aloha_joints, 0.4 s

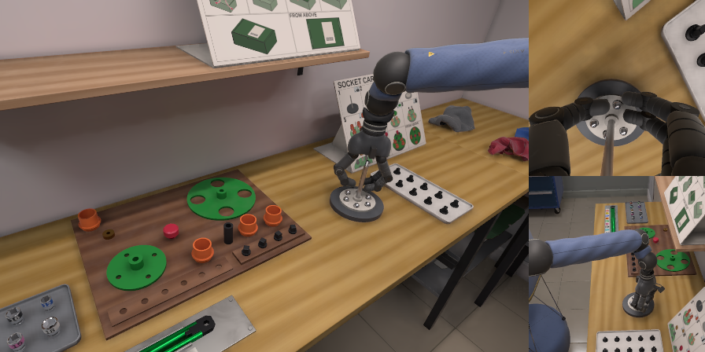R joints 136 35 -136 98 -69 34 -92, 789 -314 38, -1 0 -100, -55 -83 0, 18, tips 0 -22 159, 15 16 159, -15 21 161. Torso joints 360. Base. Camera 262 327 574, 71 -43 -55, -48 -87 6
[2.378, 0.609, -2.379, 1.714, -1.210, 0.588, -1.609, 0.12, 0.000, -0.022, 0.159, 0.015, 0.016, 0.159, -0.015, 0.021, 0.161, 0.360, 0.000, 0.000, 0.000]

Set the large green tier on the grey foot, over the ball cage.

[2.452, 0.579, -2.373, 1.650, -1.291, 0.683, -1.580, 0.16, 0.000, -0.025, 0.159, 0.015, 0.022, 0.160, -0.015, 0.023, 0.161, 0.360, 0.000, 0.000, 0.000]
